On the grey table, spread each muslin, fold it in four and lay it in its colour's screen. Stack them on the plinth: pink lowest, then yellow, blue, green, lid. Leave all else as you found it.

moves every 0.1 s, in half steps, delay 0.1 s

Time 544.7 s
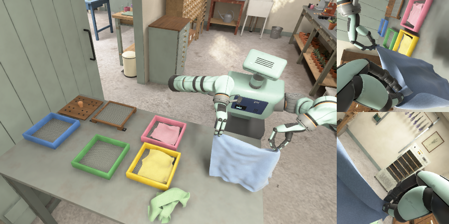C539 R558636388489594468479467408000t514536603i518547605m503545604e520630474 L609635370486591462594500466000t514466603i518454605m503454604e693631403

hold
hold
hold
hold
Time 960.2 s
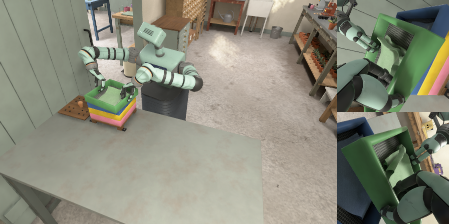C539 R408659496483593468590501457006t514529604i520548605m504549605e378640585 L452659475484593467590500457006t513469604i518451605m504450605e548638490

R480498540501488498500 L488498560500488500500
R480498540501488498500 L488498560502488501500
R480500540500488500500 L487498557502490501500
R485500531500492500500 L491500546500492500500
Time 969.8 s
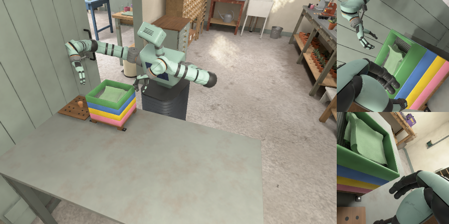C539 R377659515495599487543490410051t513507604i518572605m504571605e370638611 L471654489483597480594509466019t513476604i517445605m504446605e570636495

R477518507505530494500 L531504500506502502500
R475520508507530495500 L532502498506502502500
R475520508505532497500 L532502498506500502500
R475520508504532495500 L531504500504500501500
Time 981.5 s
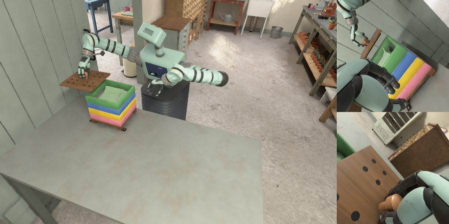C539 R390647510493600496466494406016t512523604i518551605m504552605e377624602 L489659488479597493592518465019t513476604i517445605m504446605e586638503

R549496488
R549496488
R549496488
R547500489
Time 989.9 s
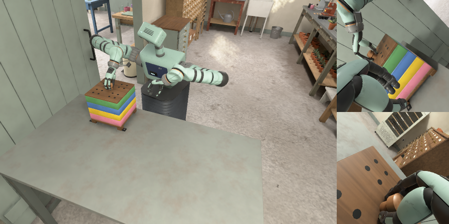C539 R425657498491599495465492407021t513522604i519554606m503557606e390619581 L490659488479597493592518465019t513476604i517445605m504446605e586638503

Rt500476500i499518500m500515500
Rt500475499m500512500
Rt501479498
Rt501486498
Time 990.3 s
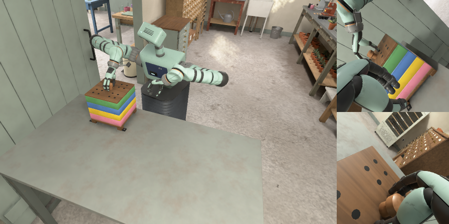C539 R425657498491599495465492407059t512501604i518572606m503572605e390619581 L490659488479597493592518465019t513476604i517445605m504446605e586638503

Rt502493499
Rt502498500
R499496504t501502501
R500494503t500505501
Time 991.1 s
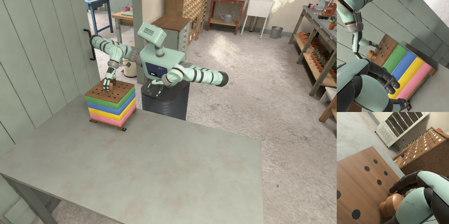C539 R425657498491599495465492407060t513500604i518573606m503574605e390619581 L489659488479597493592518465019t513476604i517445605m504446605e586638503

Rt499506501
hold
Rt500504500
hold
hold
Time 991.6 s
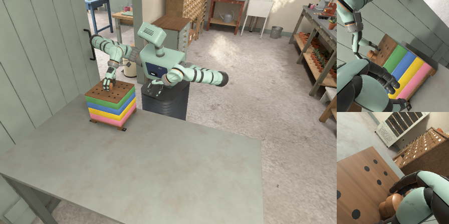C539 R425656498491599495465492407054t513506605i518573606m503574605e390619581 L490659488479597493592518465019t513476604i517445605m504446605e586638503

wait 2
R499484504t500496500i500505500m500504500 L500496503t500505500i500495500m500494500
R499466504t500491500i500508500m500507500 L503492503t500510500i500489500m500489500
R500450503 L505490504t500515500i500484500m500486500
R499442504 L506488505t500518500i500482500m500484500
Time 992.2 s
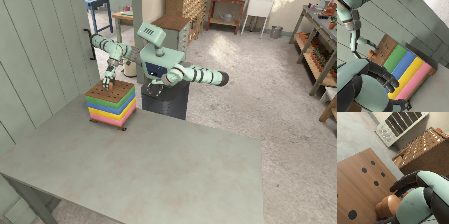C539 R425652499491599495465492407064t513502605i518579606m503578605e391617582 L490658488479597493592518465031t513482604i517438605m504439605e586638504

R485450516500496497500t500498500 L507486503t500518500i500484500m500483500
R467462528502490494500 L509486502
R455472533505488494500 L507486503t500507500
R453474536503488493500 L509486505i500498500
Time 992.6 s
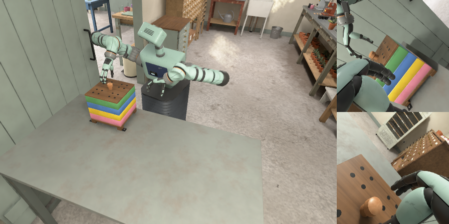C539 R421642502494600496470495405070t513498605i518581606m503581605e388616588 L492656488478597493592518465068t512501605i518421605m504421606e587637505

R453474536503486493500 L512486504
R454476537505486494500 L513486503
R453482536504488495500 L512488502
R451490535503488497500 L510490503
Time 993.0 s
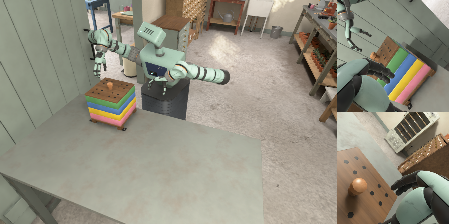C539 R410638510499600499479499402070t513498605i518581606m503581605e382619597 L494654488479597493592518465070t512502605i518419605m504420605e589637506

R448496535501486498500 L510490503
R448500535500486500500 L512490502
R448500535500488500500 L513492503
R448498535502488501500 L512492504
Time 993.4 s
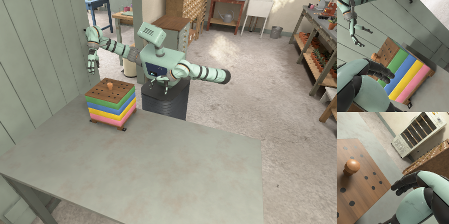C539 R401638516500600499489499401070t513498605i518581606m503581605e378623604 L496652488478597493592518465070t512502605i518419605m504420605e590636507

R448500532502488501500 L513492503
R451500532500488500500 L512492502
R460500527500490500500 L509494502
R472498519500494500500 L506494502
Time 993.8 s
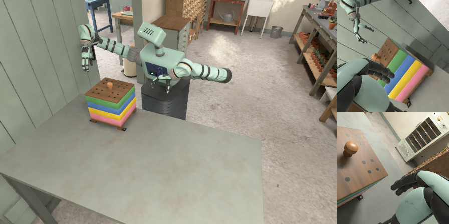C539 R389638523500600499498499400070t513498605i518581606m503581605e374627612 L499651488478597493592518465070t512502605i518419605m504420605e592636509

R488498511
hold
L503498503
hold
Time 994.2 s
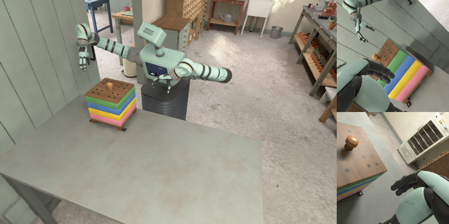C539 R386638526500600499501499400070t513498605i518581606m503581605e373628614 L500651488479597493592518465070t512502605i518419605m504420605e592636509

hold
hold
hold
hold
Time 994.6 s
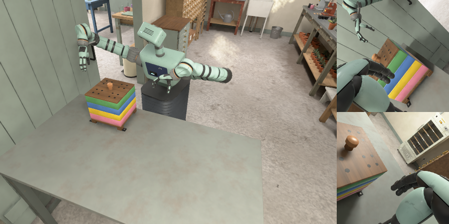C539 R386638526500600499501499400070t513498605i518581606m503581605e373628614 L500651488479597493592518465070t512502605i518419605m504420605e592636509

R502498501
hold
hold
hold
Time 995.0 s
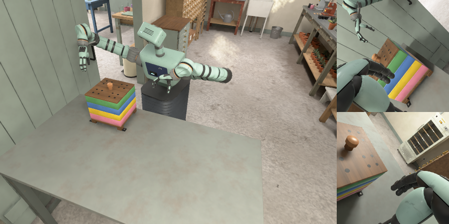C539 R386638526500600499501499400070t513498605i518581606m503581605e373628614 L500651488479597493592518465070t512502605i518419605m504420605e592636509

done
